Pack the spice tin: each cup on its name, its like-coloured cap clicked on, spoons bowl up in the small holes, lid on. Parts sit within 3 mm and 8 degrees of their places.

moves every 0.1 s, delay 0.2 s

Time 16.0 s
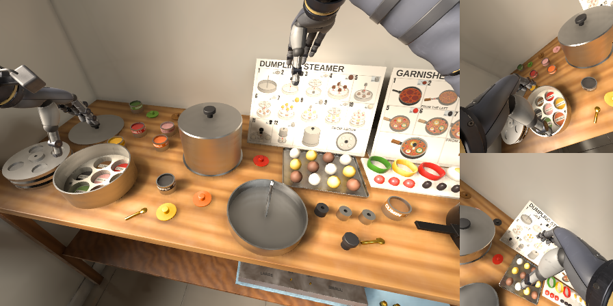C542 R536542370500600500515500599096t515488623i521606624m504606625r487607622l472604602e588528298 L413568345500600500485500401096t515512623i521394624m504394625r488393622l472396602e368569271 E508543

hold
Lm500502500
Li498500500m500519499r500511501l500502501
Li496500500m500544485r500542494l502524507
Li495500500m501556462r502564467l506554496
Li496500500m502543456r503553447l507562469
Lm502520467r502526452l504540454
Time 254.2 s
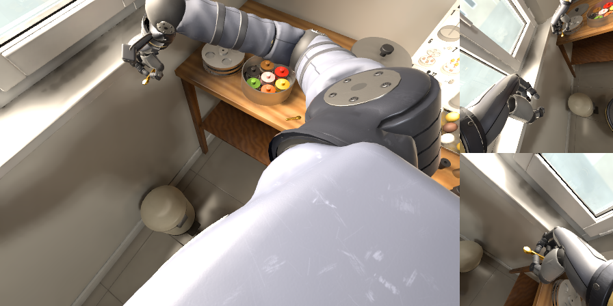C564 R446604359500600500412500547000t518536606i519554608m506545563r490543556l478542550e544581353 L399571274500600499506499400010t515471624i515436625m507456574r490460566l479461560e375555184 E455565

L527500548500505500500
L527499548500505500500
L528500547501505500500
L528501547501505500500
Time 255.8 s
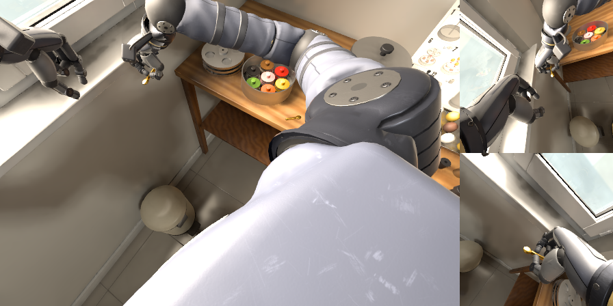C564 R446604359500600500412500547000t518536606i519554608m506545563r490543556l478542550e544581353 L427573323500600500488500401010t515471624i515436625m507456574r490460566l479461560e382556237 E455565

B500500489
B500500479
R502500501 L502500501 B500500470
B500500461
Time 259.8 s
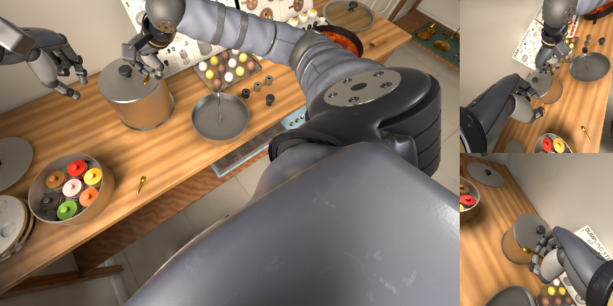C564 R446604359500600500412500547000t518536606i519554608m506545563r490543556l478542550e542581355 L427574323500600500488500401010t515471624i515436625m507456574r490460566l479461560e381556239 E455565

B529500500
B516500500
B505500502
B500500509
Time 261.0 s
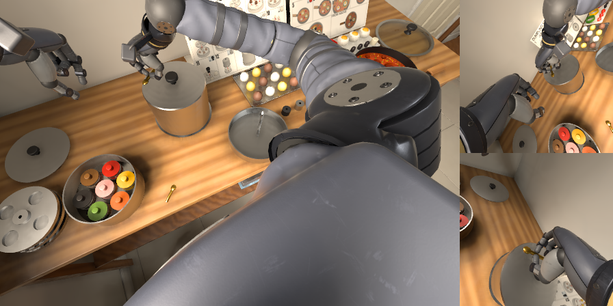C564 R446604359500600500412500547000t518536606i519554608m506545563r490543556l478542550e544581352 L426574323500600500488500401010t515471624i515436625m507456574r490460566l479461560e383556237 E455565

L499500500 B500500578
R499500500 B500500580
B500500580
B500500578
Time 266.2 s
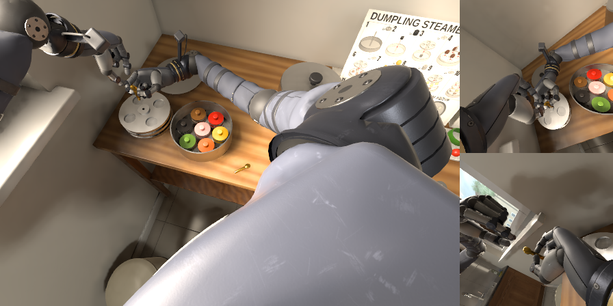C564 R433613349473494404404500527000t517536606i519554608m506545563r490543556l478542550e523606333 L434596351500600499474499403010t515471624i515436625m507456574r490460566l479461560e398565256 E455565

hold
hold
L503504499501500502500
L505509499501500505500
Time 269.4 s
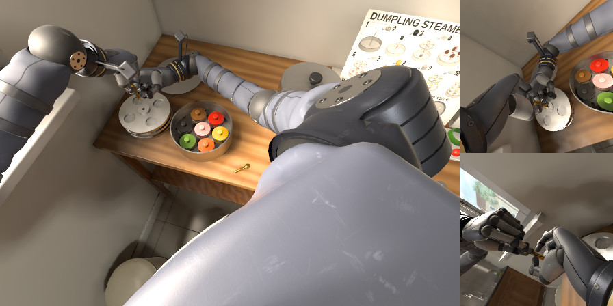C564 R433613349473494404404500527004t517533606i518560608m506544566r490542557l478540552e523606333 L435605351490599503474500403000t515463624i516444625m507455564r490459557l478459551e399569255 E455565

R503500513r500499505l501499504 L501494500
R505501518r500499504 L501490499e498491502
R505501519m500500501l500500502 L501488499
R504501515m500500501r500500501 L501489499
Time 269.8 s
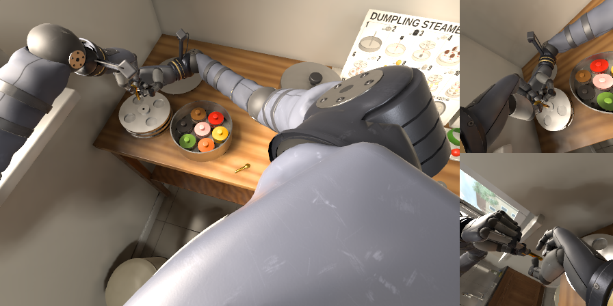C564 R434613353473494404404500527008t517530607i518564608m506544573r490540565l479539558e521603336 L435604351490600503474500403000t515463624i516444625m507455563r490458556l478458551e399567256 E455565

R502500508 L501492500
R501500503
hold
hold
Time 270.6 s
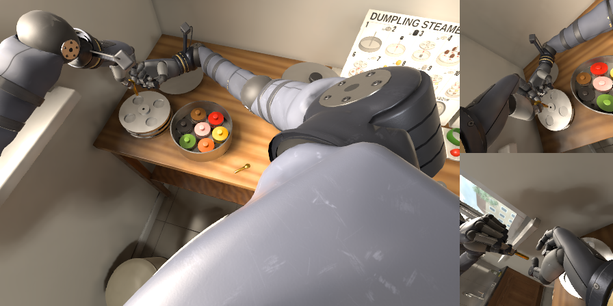C564 R437612360473494404404500527008t517530607i518564608m507543574r490540566l478539559e519599339 L438599350491600502476500403000t515463624i516444625m507455563r490458556l478458551e399565256 E455565

R527473526 L533511483500488498500
R527473526 L527524485499488498500
R525473526 L518536489499487497500
R523476523 L512544493500486497500
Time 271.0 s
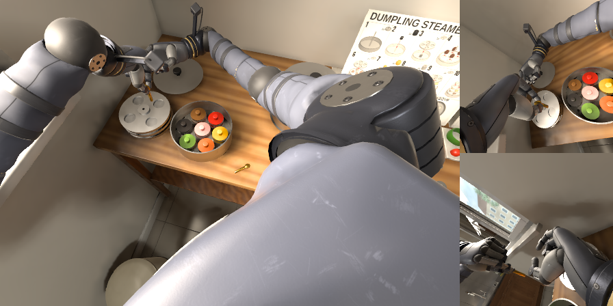C564 R445604369473494404404500527008t517530607i518564608m507543574r490540566l478539559e523595343 L449599344493600501490500400000t515463624i516444625m507455563r490458556l478458551e400568257 E455565

R518481518 L507548496500486497500e511527495
R512487512 L504548497500486498500e511525495
R506493506e501491506 L502543498501488498500e511523495
Re501494503 L501536499501490498500e509520495
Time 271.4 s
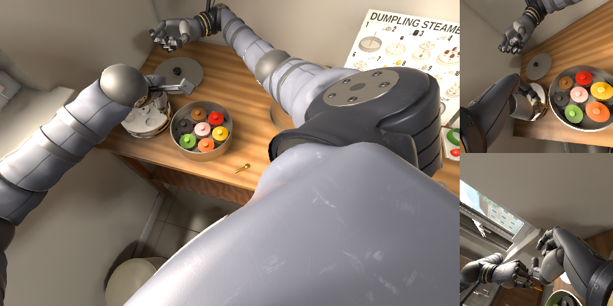C564 R456593379473494404404500527008t517530607i518564608m507543574r490540566l478539559e526588349 L455620341498600499513499401000t515463624i516444625m507455563r490458556l478458551e406581256 E455565

L500527500500494499500
L500520499
L500510500
hold
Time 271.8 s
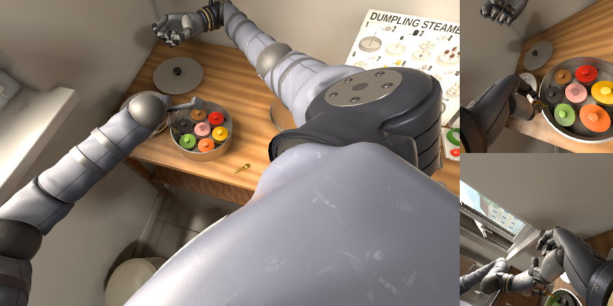C564 R457592380473494404404500527008t517530607i518564608m507543574r490540566l478539559e527586350 L456634340500600499525499403000t515463624i516444625m507455563r490458556l478458551e410588254 E455565

hold
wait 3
Lt503490497r500499499
R501500499
hold
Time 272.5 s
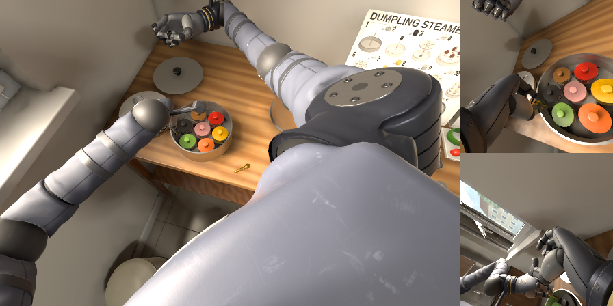C564 R457592380473494404404500527008t517530607i518564608m507543574r490540566l478539559e527586350 L456636340500600499525499403000t515463624i516444625m507455563r490458556l478458551e410588254 E455565

hold
hold
L500507500
L499513500
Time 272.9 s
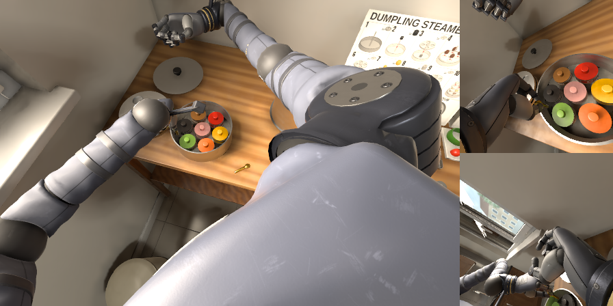C564 R457592380473494404404500527008t517530607i518564608m507543574r490540566l478539559e527587350 L456636340500600499525499403000t515463624i516444625m507455563r490457556l478458551e410588254 E455565

L500514500
L500512500
L500507499
L500502499
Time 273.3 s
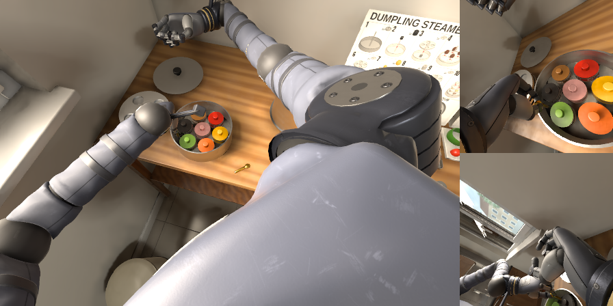C564 R457592380473494404404500527008t517530607i518564608m507543574r490540566l478539559e527587350 L455641341500600499525499403000t515463624i516444625m507455563r490457556l478458551e411590253 E455565

hold
hold
L500500500
L500501501
hold
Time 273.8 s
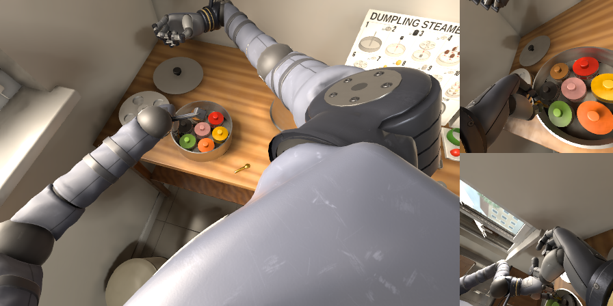C564 R457592380473494404404500527008t517530607i518564608m507543574r490540566l478539559e527587350 L455642340500600499525499403000t515463624i516444625m507455563r490457556l478458551e411591253 E455565

L500501500
L500502499
hold
L500501500
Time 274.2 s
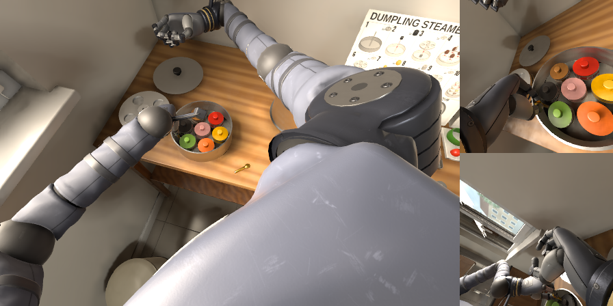C564 R457592380473494404404500527008t517530607i518564608m507543574r490540566l478539559e527587350 L455643341500600499525500403000t515463624i516444625m507455563r490457556l478458551e412591252 E455565

L500501500
L500502500
L500502500
hold
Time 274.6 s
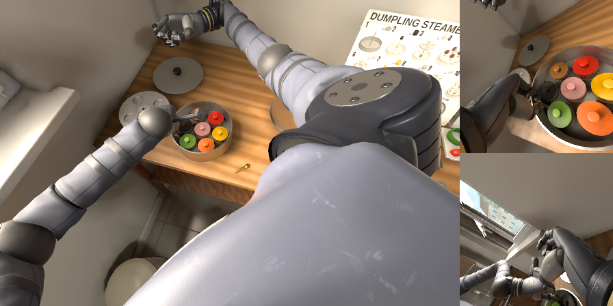C564 R457592380473494404404500527008t517530607i518564608m507543574r490540566l478539559e527587350 L455643341500600499525500403000t515463624i516444625m507455563r490457556l478458551e412591252 E455565

L500501499
hold
L500501500
hold
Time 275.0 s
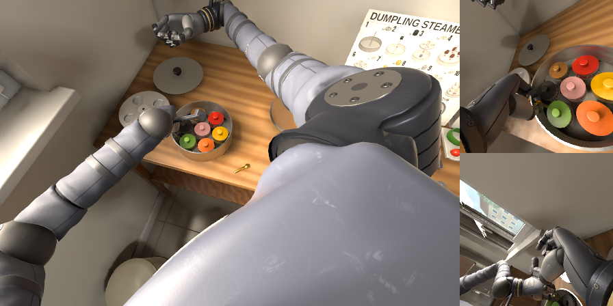C564 R457592380473494404404500527008t517530607i518564608m507543574r490540566l478539559e527587350 L455644340500600499525499403000t515463624i516444625m507455563r490457556l478458551e412591252 E455565

hold
Lt501490497
L500501500
L500504499
L500505499
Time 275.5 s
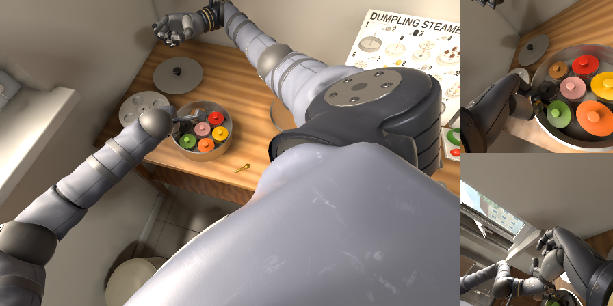C564 R457592380473494404404500527008t517530607i518564608m507543574r490540566l478539559e527587350 L455644341500600499525499403000t515463624i516444625m507455563r490457556l478458551e412591252 E455565

L500505500
R501501498501498499500 L500504500t501495499i501505499
R503503495503495499500 L500501500t501500500i500501500
R505506491506491499500 L500498500t500502500i500499500
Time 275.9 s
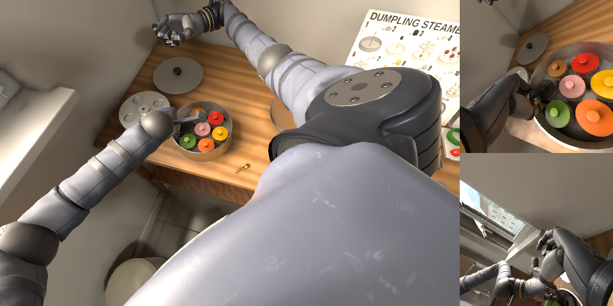C564 R457592380474495403403500526008t517530607i518564608m507543574r490540566l478539559e527586350 L456646341500600499525499403000t515463624i516444625m507455563r490457556l478458551e413592252 E455565

R508509487509488499500 L500496500t500503500i500497500
R510511484511485499500 L499489499t500503500
R511512483512484499500 L498477498i499497500e491490502
R510512482512484500500 L495465495m500500502r500501502l500501501e486485502
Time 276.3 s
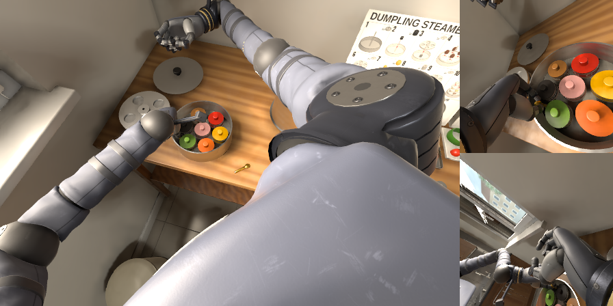C564 R461596374491507401400500509008t517530607i518564608m507543574r490540566l478539559e524583351 L455644340500600500525500403003t515466624i516442625m507455563r490457556l478458551e412592252 E455565

R510512482512485500500e502498502 L492456492i499498500m500501507r500502506l500502505e483482500
R510511482512485501500e508495503 L490451490t500501500i500498500m500501505r500502504l500501504e482480499
R512511482512484502500e510495504 L490450489m499501507r500501507l501501506e483479499
R512512482512484503500e510497503 L490450489500500500500m499500505e484479500
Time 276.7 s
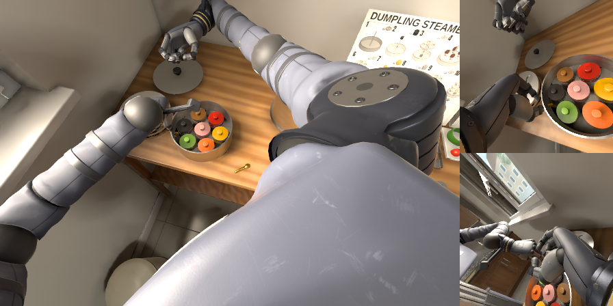C564 R466602367514524404401500486008t517530607i518564608m507543574r490540566l478539559e525582352 L452626338500600500525500403005t515467624i515439626m507456568r490459560l478460554e405584252 E455565

R511512482512485503500e511500501 L489450489m500500505r500500504l501501504e485478500
R511512482511485504500e511501500 L489451490m500500502r500500502l500500502e487477500
R511512481511485504500e512499502 L490452490m500500502r500500502e489477501
R511512481511485505500e514495504 L492459491l500500501e491480501
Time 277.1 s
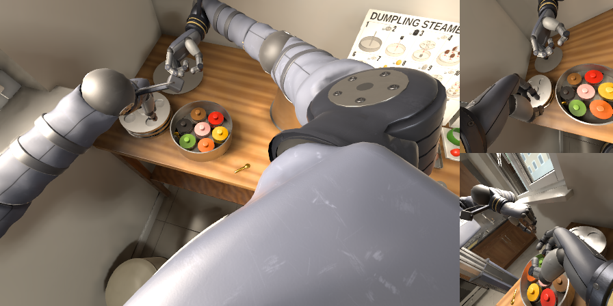C564 R472608359533541415407500463008t517530607i518564608m507543574r490540566l478539559e529582353 L448605333500600500525500403006t515468624i516438625m506456573r490459565l479461559e399575252 E455565

R512512481510484506500e515493504 L494470493e494484501
R512512482510484506500e514493504 L496482496
R512512482509485507500e515493503 L498492499
R512512481509485508500
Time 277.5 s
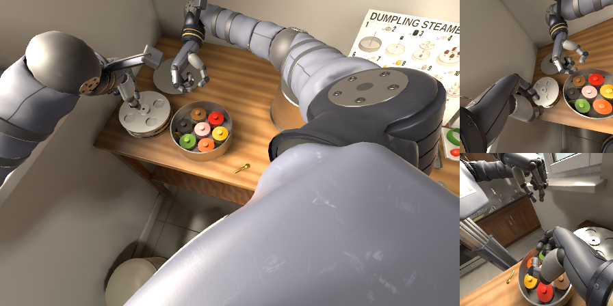C564 R478614352548557433418500442008t517530607i518564608m507543574r490540566l478539559e535579354 L445591330500600500525500403006t515468624i516438625m506456574r490459566l479461560e396568252 E455565

R512512481509485508500
R513512480508485508500
R513512481507485509500
R513513481507485509500
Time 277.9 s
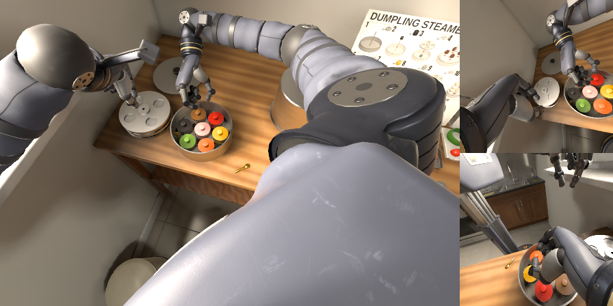C564 R483620345553570453434500425008t517530607i518564608m507543574r490540566l478539559e542579354 L445591330500600500525500403006t515468624i516438625m506456574r490459566l479461560e396568252 E455565

R513513481507485510500
R514513481506485510500
R514512481505485510500
R514512481504484511500
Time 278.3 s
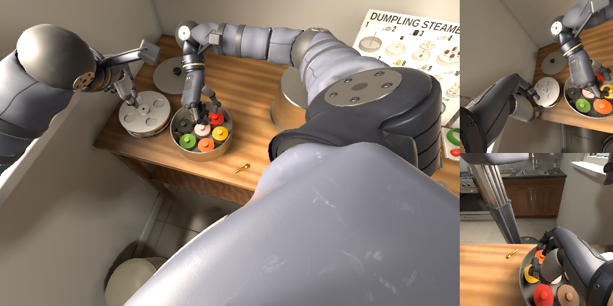C564 R489626337551582473453500412008t517530607i518564608m507543574r490540566l478539559e548580353 L445591330500600500525500403006t515468624i516438625m506456574r490459566l479461560e396568252 E455565

R514513481504484511500
R514513482503485511500e516497498
R515513482503485511500
R515513482502485511500
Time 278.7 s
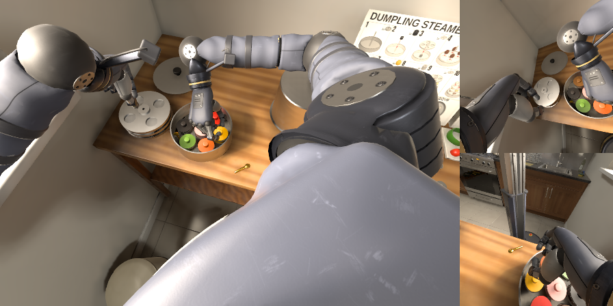C564 R495632330541591489475500403008t517530607i518564608m507543574r490540566l478539559e555580351 L445591330500600500525500403006t515468624i516438625m506456574r490459566l479461560e396568252 E455565

R515513482501485512500
R515513482500485512500
R515513482500485512500
R515513483499485511500
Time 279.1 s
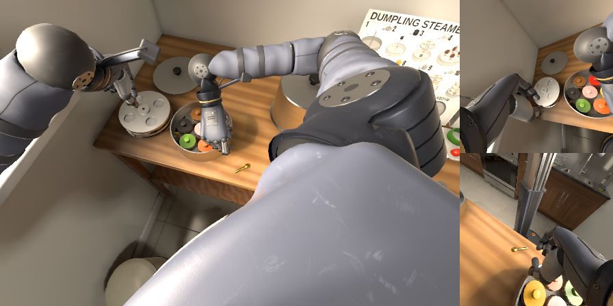C564 R501638322526597499497500400008t517530607i518564608m507543574r490540566l478539559e562579349 L445591330500600500525500403006t515468624i516438625m506456574r490459566l479461560e396568252 E455565

R515514483499484511500e516502492
R514514484498485511500
R513514485497486511500
R510514490498489508500
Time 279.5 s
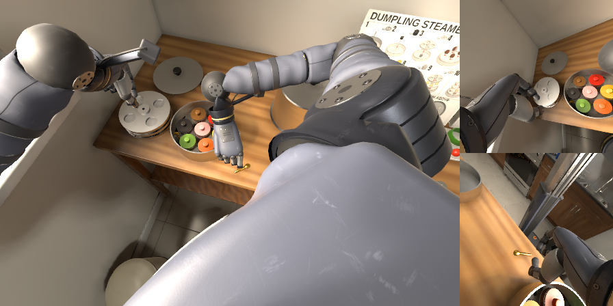C564 R506644315509600502520500402008t517530607i518564608m507543574r490540566l478539559e568579346 L445591330500600500525500403006t515468624i516438625m506456574r490459566l479461560e396568252 E455565

R505515495499493505500
R502512498
hold
hold
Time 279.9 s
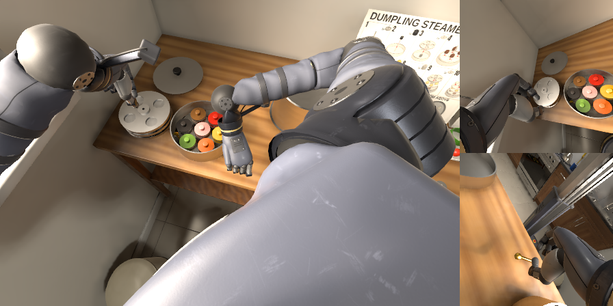C564 R509650312500600500532500405008t517530607i518564608m507543574r490540566l478539559e571580345 L445591330500600500525500403006t515468624i516438625m506456574r490459566l479461560e396568252 E455565

hold
R499507500
R498516500500501500500
R499522500500502500500
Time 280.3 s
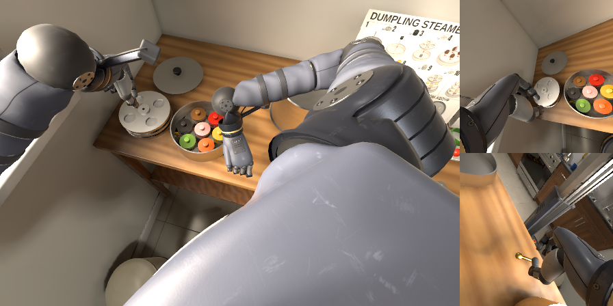C564 R509652312500600500531500405008t517530607i518564608m507543574r490540566l478539559e571581345 L445591330500600500525500403006t515468624i516438625m506456574r490459566l479461560e396568252 E455565

R500524501500502500500
R500520500
R500514499t500504500i500496500
R500508500t501505500i501495500
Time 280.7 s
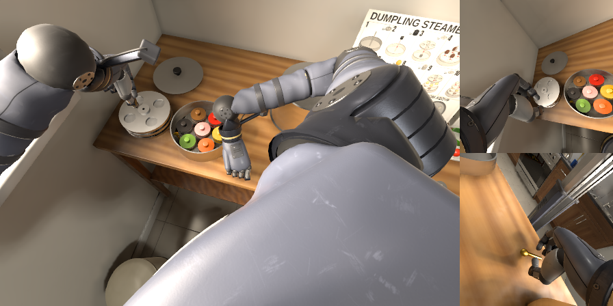C564 R508661312500600500529500404008t517530607i518564608m507543574r490540566l478539559e569585343 L445591330500600500525500403006t515468624i516438625m506456574r490459566l479461560e396568252 E455565

R500504500t500505500
Ri500495501
hold
Rt500501500i500496501
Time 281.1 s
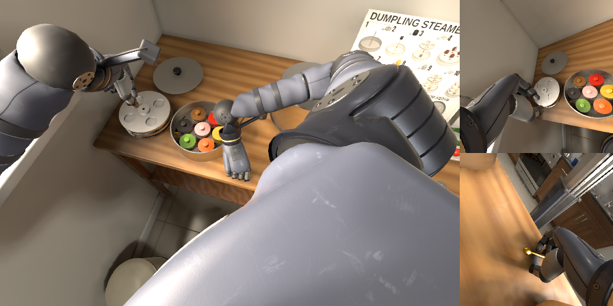C564 R508663312500600500529500404001t517535607i518559607m507543574r490540566l478539559e569586343 L445591330500600500525500403006t515468624i516438625m506456574r490459566l479461560e396568253 E455565

Rt500502500i500495500
Rt500498500i500499500
Rt500500499i500498499r500500499
R499500502t501503497i501497498m500500497r500500497l501500498 Lt500503500i499498500
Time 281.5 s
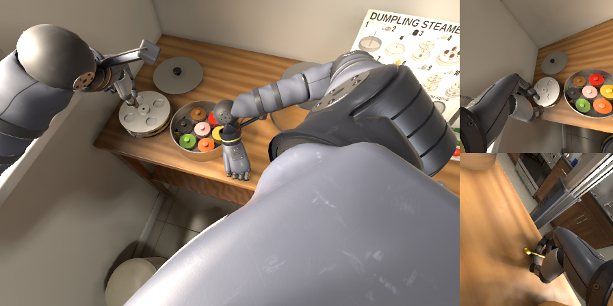C564 R508663312500600500529500404000t517536607i519556608m507543574r490540566l478539559e569585343 L445591330500600500525500403006t515468624i516438625m506456574r490459566l479461560e396568253 E455565

R499490502t501504497i501496498
R498478502t501505498i501495498m500500497r500500497l501501497
R492467504m500500497r500500497
R486462506500501499500m500500497l501500498 Li500499500
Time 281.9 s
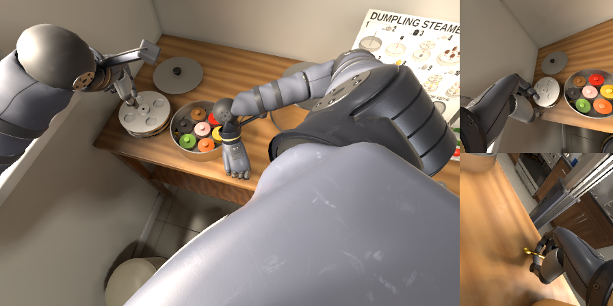C564 R508660312500600500529500404000t518536605i519555607m507544571r490540563l479539558e569585343 L445591330500600500525500403009t515470624i515437625m506456574r490459566l479461560e396568252 E455565

R484469506501506496500i501495498m500500497r500500497l500500498
R484481506502511492500m500500497l500500498
R483487507502514489500t500505498m500500497r500500497l500500498
R482488507502515488500
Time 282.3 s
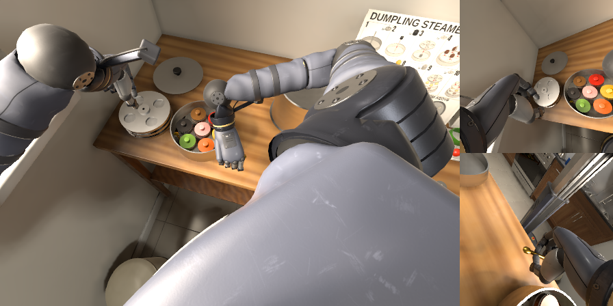C564 R502646315506600501521500402000t518536606i519555608m507544568r490540560l479540555e566582346 L445591330500600500525500403010t515471624i515436625m506456574r490459566l479461560e396568252 E455565

R481489508501516488500i500494497m500500497r500501498l500501498
R481491508500516488500
R480492509500515488500
R480492509499515489500m500501499r499501499l500501499
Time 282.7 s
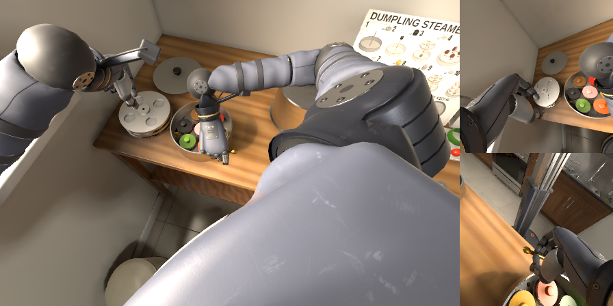C564 R495641319524597499498500400000t518537606i519554608m507544564r490541558l479541552e557585348 L445591330500600500525500403010t515471624i515436625m506456574r490459566l479461560e396568252 E455565

R480492510499515489500
R480492510498515489500
R480492510497516489500r500501499
R481492510497516489500
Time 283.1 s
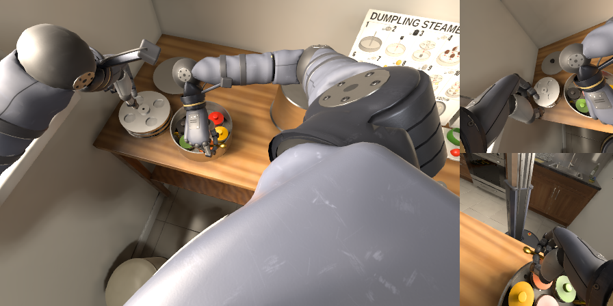C564 R488638322538592492478500402000t518537606i519554608m507545563r490542557l478541552e550587349 L445591330500600500525500403010t515471624i515436625m506456574r490459566l479461560e396568252 E455565

R481493510496515489500
R481492510495515489500
R481492510495515490500e483498502
R481493510494515490500e484498502
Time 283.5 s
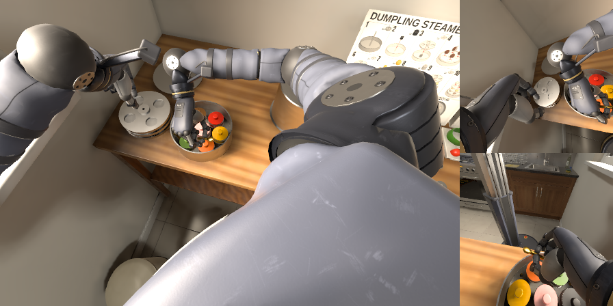C564 R480634326549584476456500410000t518537606i519554608m507545563r490542556l478542551e542588349 L445591330500600500525500403010t515471624i515436625m506456574r490459566l479461560e396568252 E455565

R481493511493516490500
R482493511493516491500
R482493511493515492500
R482493510492515492500
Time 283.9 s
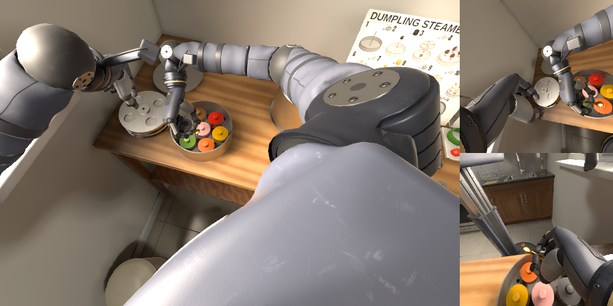C564 R471630330553571454434500425000t518537606i519554608m507545563r490542556l478542551e533587350 L445591330500600500525500403010t515471624i515436625m506456574r490459566l479461560e396568252 E455565

R482492510491515492500
R483493510491515493500
R483493510491516493500
R483493511490516494500 L500499500
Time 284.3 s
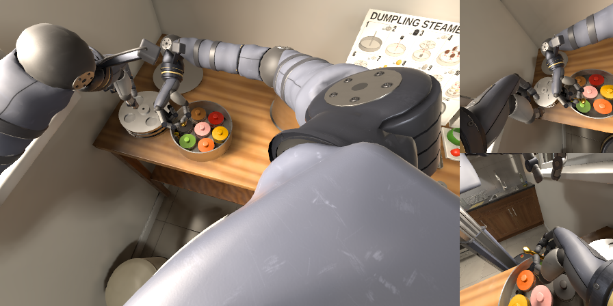C564 R463626334547558434419500442000t518537606i519554608m507545563r490542556l478542551e528588349 L445591330500600500525500403010t515471624i515436625m506456574r490459566l479461560e396568252 E455565

R483493511490515495500 L498496504500503500500
R484494510490515495500 L495492510500508500500
R484494509489516495500 L489493519500513500500
R484494509488516496500t500504499i501494496r500501499l500500499 L485496526500516500500
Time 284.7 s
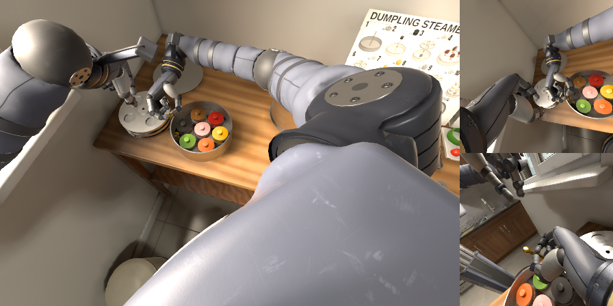C564 R455623338534543416407500462000t518537606i519554608m507545563r490542556l478542551e525589348 L444589332500600500520500402010t515471624i515436625m506456574r490459566l479461560e395567253 E455565

R484493510488515497500 L484499530500518500500
R484493510489515498500 L484502531501519499500
R484493509489516499500e505505497 L485509528501519499500
R484493508488516499500e506505497 L488516523501517500500
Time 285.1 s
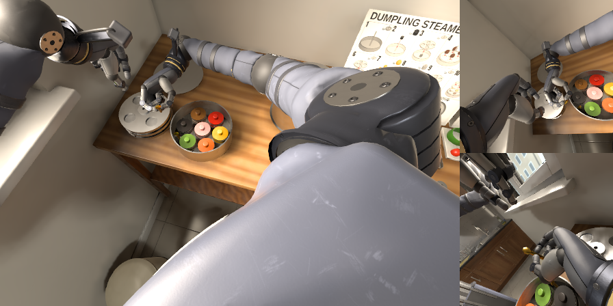C564 R447619342515526405401500485000t517536606i519554608m507545563r490543555l478542551e524591346 L437588345500600499494499400010t515471624i515436625m506456574r490459566l479461560e396564254 E455565

R484493509488516499500 L493519513500513500500
R485494509488515500500 L497518505500508500500
R485494507489515501500 L500511500
R485493506489515502500
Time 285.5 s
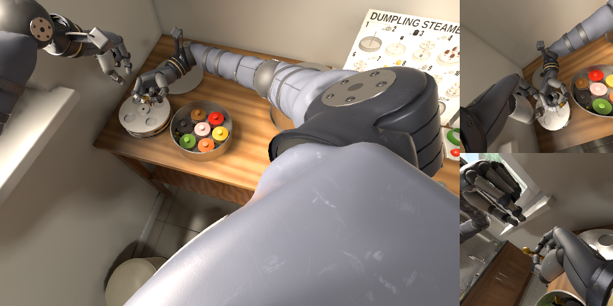C564 R439616346492508401400500508000t517536606i519554608m507545563r490543555l478542551e526594344 L434596351500600499474499403010t515471624i515436625m506456574r490459566l479461560e399567256 E455565

R489494505491512502500 L500500499
R492497504494508501500
R496499502497504501500
R498499501
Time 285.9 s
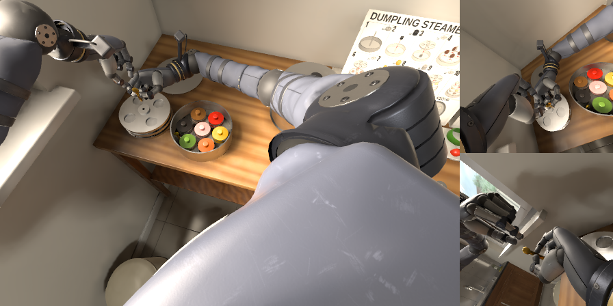C564 R433613349475495403403500525000t517536606i519554608m507545563r490543555l478542551e528598341 L434597351500600500474500403010t515471624i515436625m506456574r490459566l479461560e399567256 E455565

hold
hold
L502504499501500502500
L504509498502500504500
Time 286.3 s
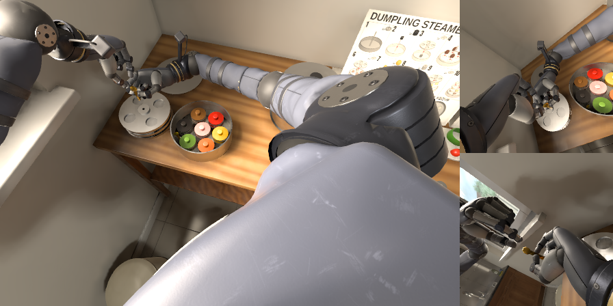C564 R433613349474494404403500526000t517536606i519554608m507545563r490543555l478542551e528599341 L434597351500600500474500403010t515471624i515436625m506456574r490459566l479461560e399567256 E455565

L504513498502500506500
L503514499501500506500
L501512499501500504500
L500511499t500496500i500504500
